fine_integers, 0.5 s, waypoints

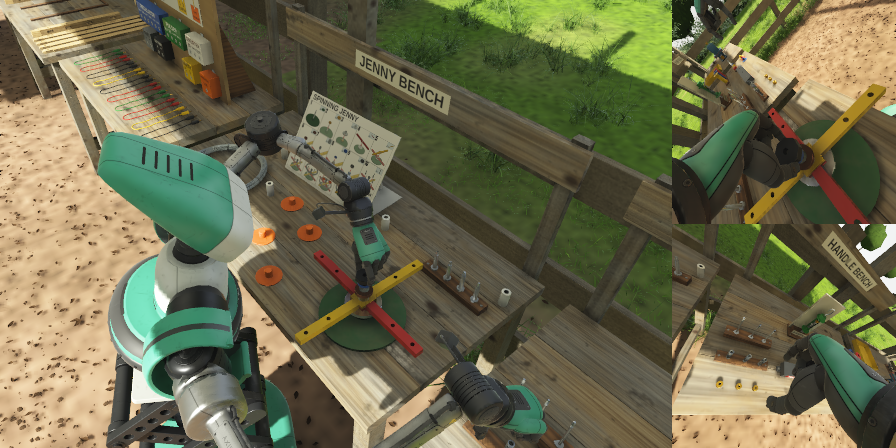R 556 -441 283, 0 0 -100, 100 9 0, 42, tips 15 7 125, 15 86 125, 6 43 74, -10 41 65, -21 39 59. L 457 40 161, 1 0 -100, -18 98 0, 23, tips 18 -21 124, 14 -73 125, 6 -45 63, -10 -43 56, -22 -42 51. Base. Camera 199 -746 1081, 17 72 -67, 97 -22 0
55613,-44110,28327,21113,23178,-12,4223,1501,739,12452,1465,8600,12514,620,4324,7427,-984,4073,6549,-2103,3942,5927,45688,4020,16064,-2785,31184,-27,2332,1819,-2078,12417,1396,-7328,12494,606,-4492,6260,-986,-4316,5582,-2174,-4156,5098,0,0,0

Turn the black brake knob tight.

55589,-44166,28320,21116,23183,-4,4168,1498,748,12453,1468,8617,12514,621,4325,7438,-990,4071,6532,-2073,3938,5930,45573,3916,15932,-662,31352,21,814,1516,-5773,11118,2037,-3713,11133,606,-4494,6251,-998,-4343,5562,-2104,-4070,5162,2,1,0
